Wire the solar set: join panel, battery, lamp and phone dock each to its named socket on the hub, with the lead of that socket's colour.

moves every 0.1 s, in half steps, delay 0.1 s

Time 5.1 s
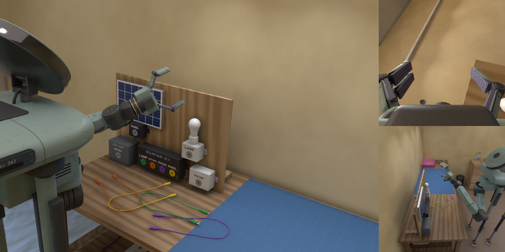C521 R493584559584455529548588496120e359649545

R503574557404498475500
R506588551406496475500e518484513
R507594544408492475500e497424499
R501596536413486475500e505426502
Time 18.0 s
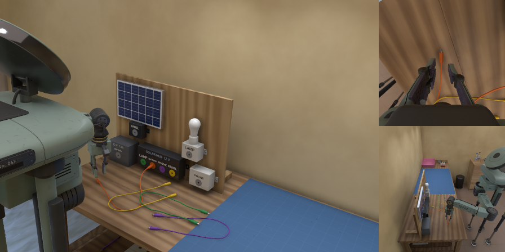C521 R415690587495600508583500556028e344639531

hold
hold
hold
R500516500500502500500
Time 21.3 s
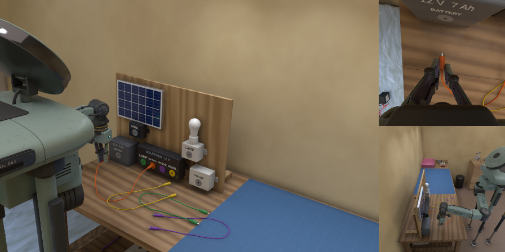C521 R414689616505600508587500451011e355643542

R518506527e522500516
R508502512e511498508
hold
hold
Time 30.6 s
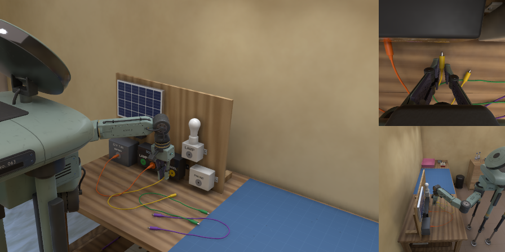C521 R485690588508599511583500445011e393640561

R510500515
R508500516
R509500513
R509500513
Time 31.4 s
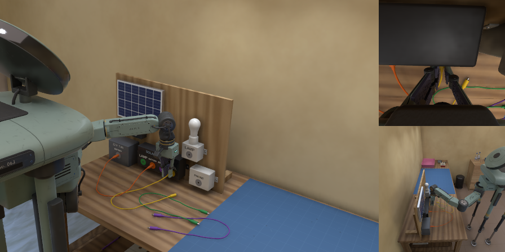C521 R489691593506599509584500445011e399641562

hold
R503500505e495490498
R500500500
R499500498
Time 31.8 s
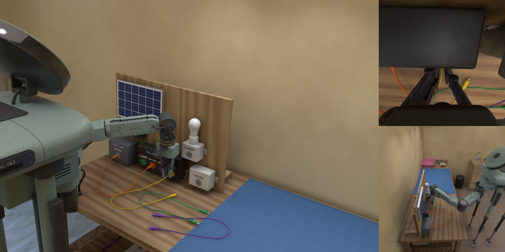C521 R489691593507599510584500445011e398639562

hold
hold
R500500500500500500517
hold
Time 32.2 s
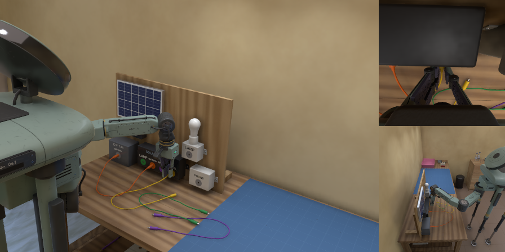C521 R489691593507599511584500445011e398639562

hold
hold
hold
hold
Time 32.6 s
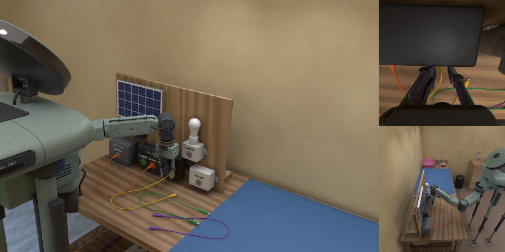C521 R489691593507599511584500445028e398639562

hold
hold
R492474480
R486452455500504500500
R490454420502522499500
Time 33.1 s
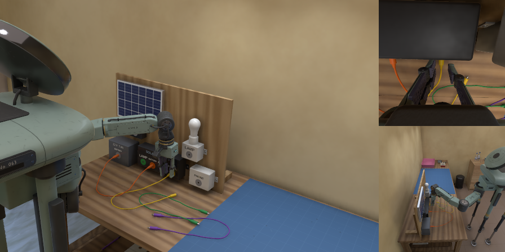C521 R488687590507599511584500445028e397639561

R502478395502542499500e477492494
R519506398502548499500e493502499
R532526418501542497500e512518505
R526542450499526498500e514526506
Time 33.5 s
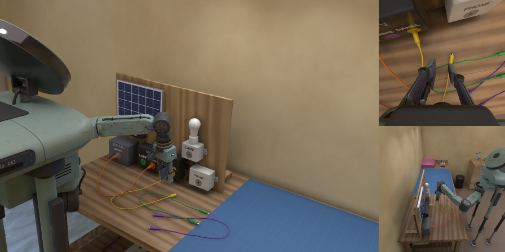C521 R491685568513599511562500422028e393638561

R512544480500512500500e506522503
R503530496
hold
R500502500
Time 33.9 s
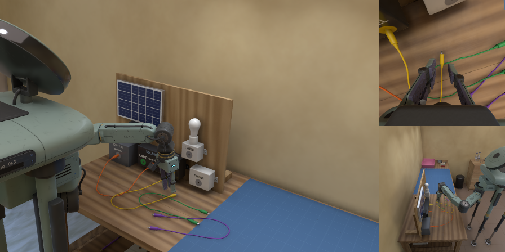C521 R492691565513599510558501419028e394641561

hold
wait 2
R500514500497500499500
R500530500
R500538500
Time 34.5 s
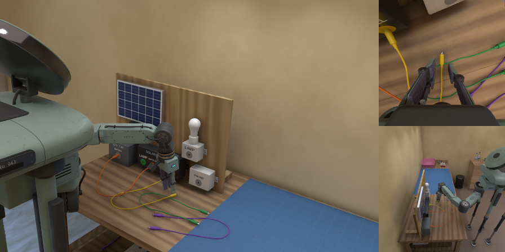C521 R492692565513599509558500419028e394642561

R502536499
R500524500
R500512500
hold
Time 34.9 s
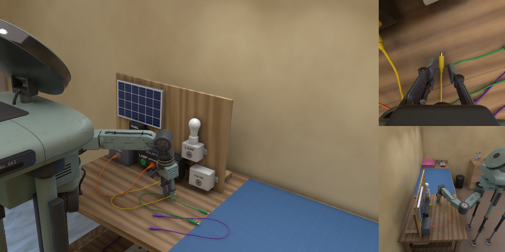C521 R492699565513599509558499419028e394646561

R500506500
R500506500500500500472
hold
hold
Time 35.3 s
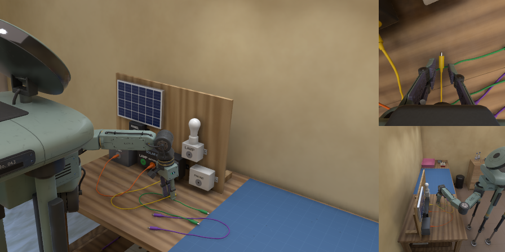C521 R492699565513599510558500419025e394646561

hold
hold
hold
hold
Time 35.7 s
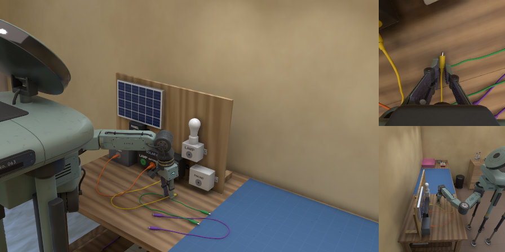C521 R492700566513599510558500419011e394646561

hold
hold
hold
R502496499
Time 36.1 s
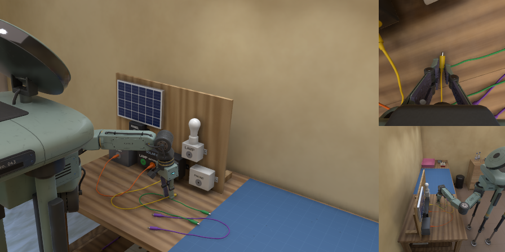C521 R492700566513599510558500419011e394646561

R505490502
R514492511e513490502
R523498518e522490504
R521506514
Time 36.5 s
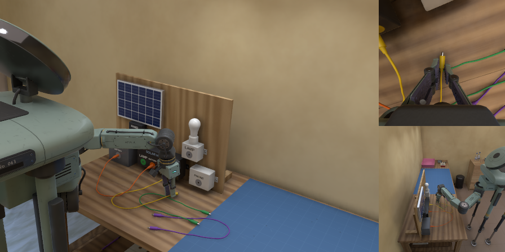C521 R494698567513599509558499419011e395645561

R510510506500500500514
R503506501
hold
hold
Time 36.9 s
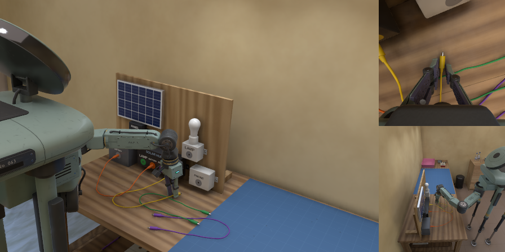C521 R496700568513599509558499419018e398645562

hold
hold
R500500500498500501500
R500500500495500507500
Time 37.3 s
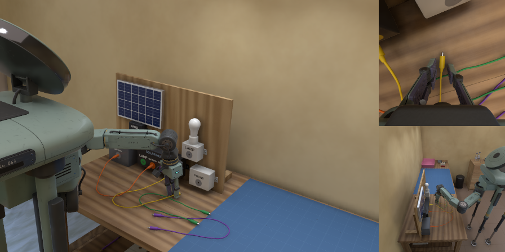C521 R496700568513599509558499419025e398645562

R502500499493500513500
hold
R502500499497500504500
hold
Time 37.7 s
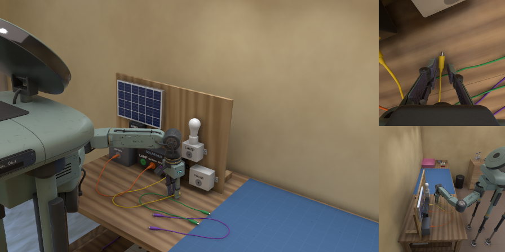C521 R497700568507600505558500419025e402644563

hold
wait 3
R499502503
hold
hold
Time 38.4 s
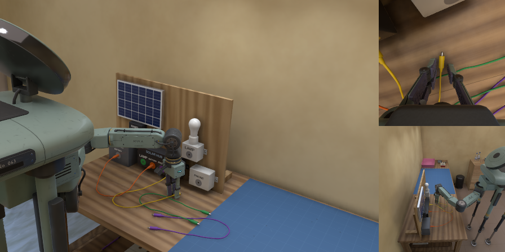C521 R497700568507600505558500419025e402644563

hold
R500502500500508500500
R498504501502514499475
hold
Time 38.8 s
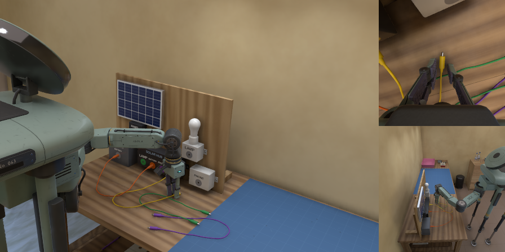C521 R497700568507600505556500417025e402645563

hold
hold
hold
hold
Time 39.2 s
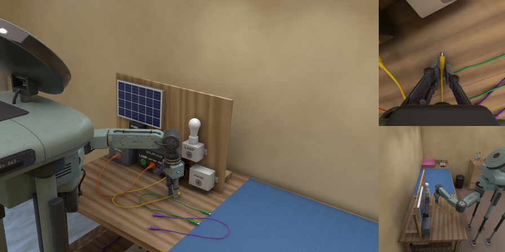C521 R496700568508600505553500415012e401645563

hold
hold
hold
hold
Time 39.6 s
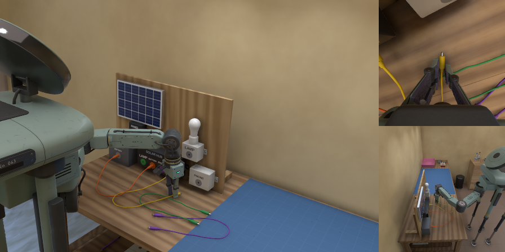C521 R496700568508600505553500415011e401645563

R496472502
R489442506500498500500
R465428520500494500500e474462493
R438432537498490501500e451460487
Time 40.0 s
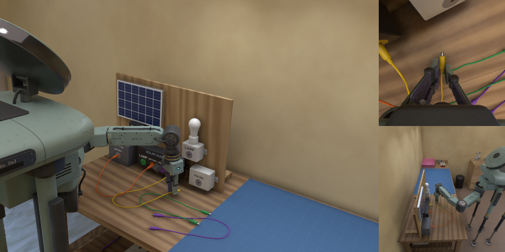C521 R495693569508600505554500416011e399640562

R419444549498488501500
R413454554500486500500
R411458558500482500500e430488478
R411460559500482500500e438482476
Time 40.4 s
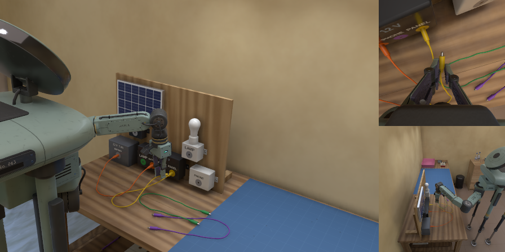C521 R478681580508600506562500422011e384636558

R412460561500482500500e444480475
R411460562501480502500e449484475
R412462561501480502500e457486477
R415460567503480501500e464484478
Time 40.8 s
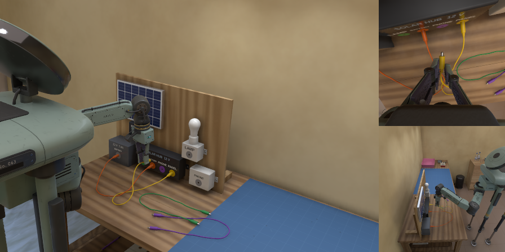C521 R461673591507600506571499430011e375634554

R420460571502482499500e476482483
R426462574500486500500e487482489
R432462578501488502500e504482498
R447468577503490501500e516482505
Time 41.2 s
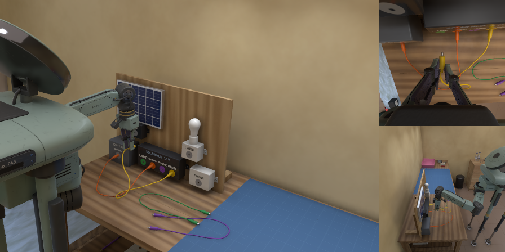C521 R443665606507600507580499440011e370630550

R476478567
R502490551
R511498530501498502500
R506500512
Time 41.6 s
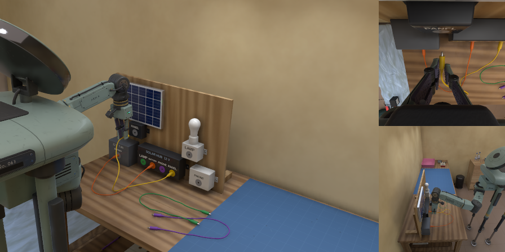C521 R437660620507599508582499443011e375628552

R504500503
hold
hold
hold
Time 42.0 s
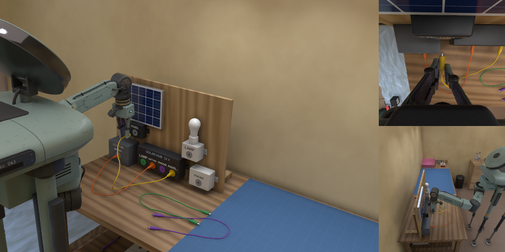C521 R438660622506599508583500444011e377627553

hold
R507500510502498499500
R515500519504496498500
R517500520504498498500
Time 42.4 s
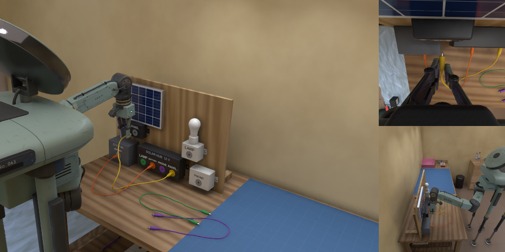C521 R439660623506599509584500445011e377627553

R513500516
R510500515
R509500513
R509500513
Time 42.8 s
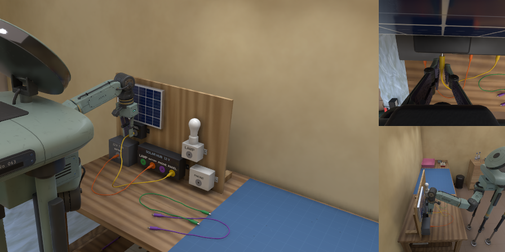C521 R442660627507599510584500446011e382628555

R511500512
R513500516
R514500518
R512500514
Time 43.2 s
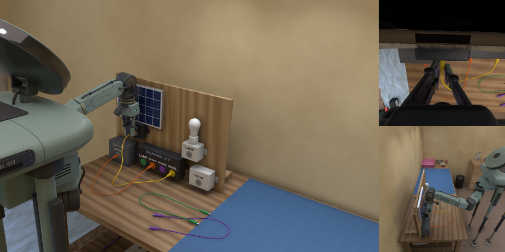C521 R443660629506599509584500445011e385627556

hold
hold
R505500504e488494495
R501500497
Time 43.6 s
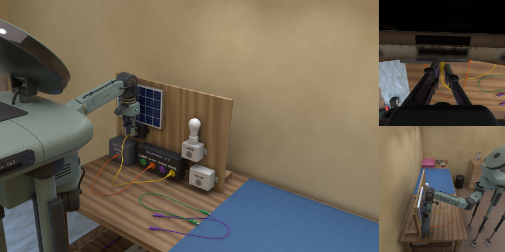C521 R443660629505600508584500445011e387627557

R501500497
R501500497
hold
hold
R501500497499500498517
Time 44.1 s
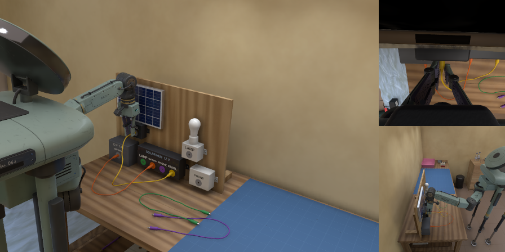C521 R443660629506599510584500446011e384627556

hold
hold
hold
hold
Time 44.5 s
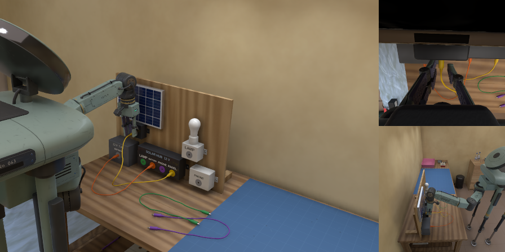C521 R443660628507599510584500446028e384627556

hold
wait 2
R490476485
R476456463500502500500
R462462432500510500500e432486465
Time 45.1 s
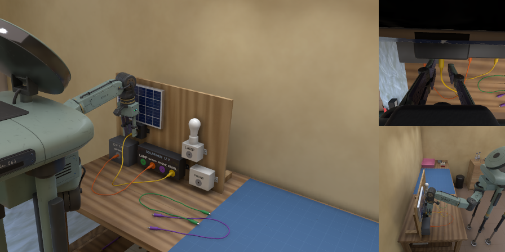C521 R442658627507599510584499446028e383626555

R460484406500518500500e414492457
R499506394498528501500e431486459
R548524396498534501500e468490478
R582534410496538502500e504504503
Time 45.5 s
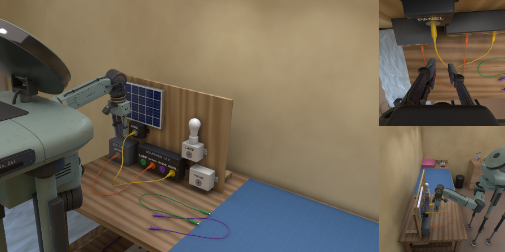C521 R438654607508599510575500433028e367623546

R594536420496544502500e526516520
R601534425498548501500e540518529
R601534425498550501500e548520531
R600534428498550501500e554516530
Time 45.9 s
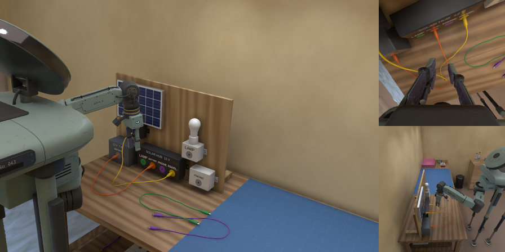C521 R456661592509599507553501415028e372625550

R596534430498550501500e560514530
R600534428498552501500e568516530
R599532431498552501500e574520529
R597534431498550501500e581518526
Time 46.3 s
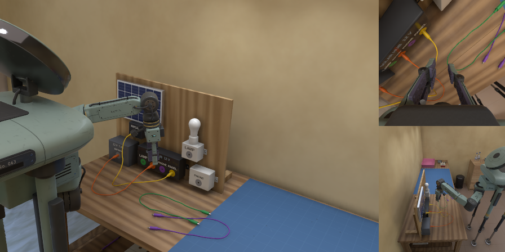C521 R477668576510600502518501402028e385628556

R598534429500548500500e585516521
R600532428499546498500e590514517
R598532429500544500500e594514512
R598536429500538500500e600516507
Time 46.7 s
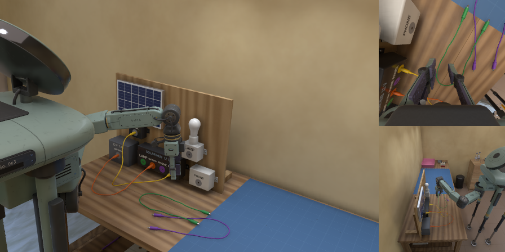C521 R498675561509600498482500402028e404632561

R595538431500532500500e599518500
R585540438499526498500e588516495
R569544451499518498500
R542544469501510497500
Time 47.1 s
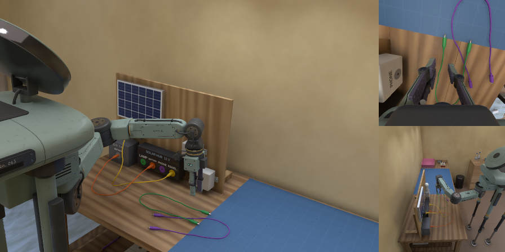C521 R518684546507600496458500409028e425635562

R519540485
R504524495500500500500
hold
hold
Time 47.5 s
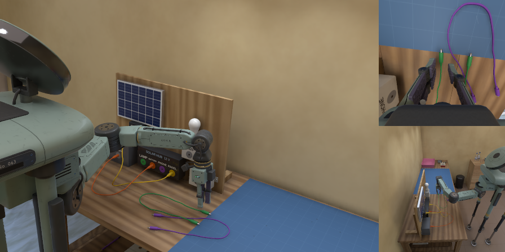C521 R524692542507600496453500412028e431639561

hold
hold
R503516501
R505532502501502497500
R505540502
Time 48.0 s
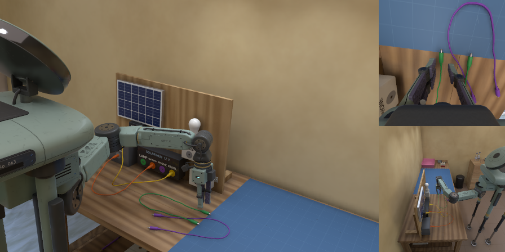C521 R524693542507600496454500411028e431640561

R503536501500502500500
R500526500e500504500
R500514500e500498500
hold
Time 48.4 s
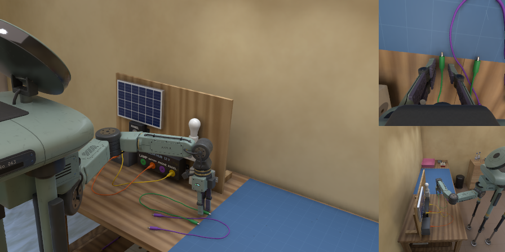C521 R525700542508600496452500412028e431643561

hold
hold
R500502500500500500472
hold
hold
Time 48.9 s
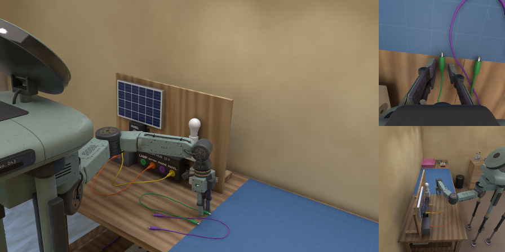C521 R525700542508600496452501412026e431643561

hold
hold
hold
hold
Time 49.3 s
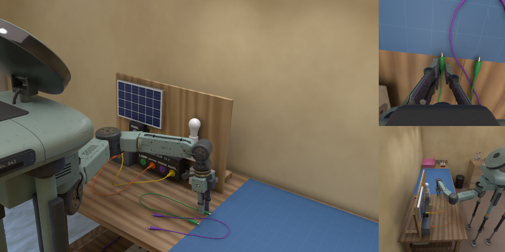C521 R525700542508600496452501412012e431643561

hold
hold
hold
R496474502500498500500
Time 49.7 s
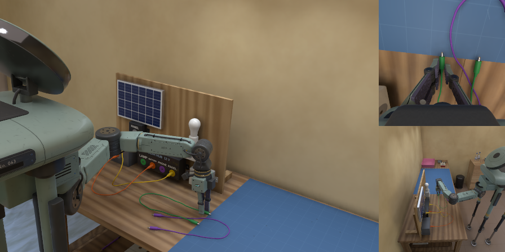C521 R525700542508600496452500412011e431643561

R490448507500494500500
R468434526500484500500
R444440545500476500500e442468505
R427454558498468501500e420472506
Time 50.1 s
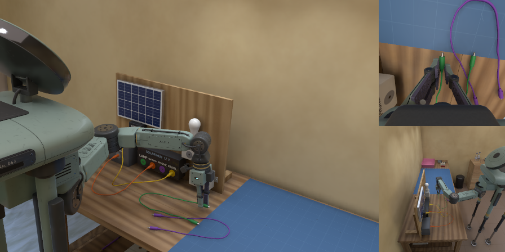C521 R521690546509600497460501409011e424638562

R418472563498462501500e411482503
R415484567500456500500e408494500
R416490564500454500500e414492495
R414494565498450501500
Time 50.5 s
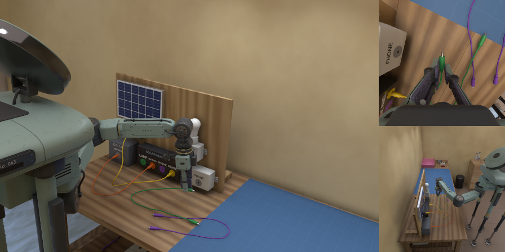C521 R506685557510599499483500401011e410636562

R414496565498448501500
R414498565500444500500e422496484
R414500565501444502500e427494481
R416502564501446502500e435492480
